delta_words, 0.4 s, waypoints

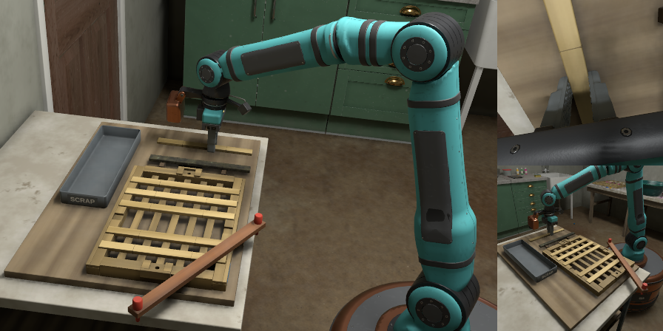R -30 840 1462, 0 100 0, -11 0 -99, 21. Camera 1621, 4 52 85, 100 -8 0

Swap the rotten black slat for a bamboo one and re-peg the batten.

R left 1 up 17 near 1 tipaway 0 close 21
